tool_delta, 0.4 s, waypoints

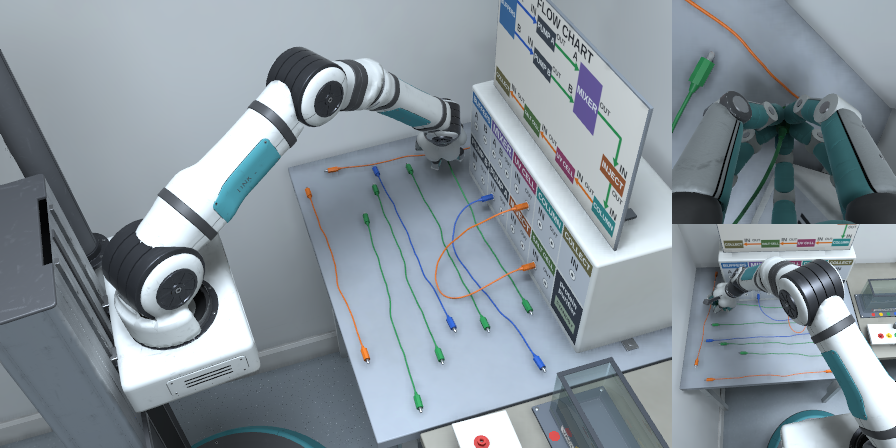R 128 1116 1287, 6 80 59, 100 -1 -8, 8, tips 0 -13 143, 12 -4 144, 7 9 143, -7 10 143, -12 -4 143. Camera 1170, -7 72 69, 99 10 0

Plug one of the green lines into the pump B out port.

R491489477479496524492t500512492i484505489m488484486r510485488l518507487
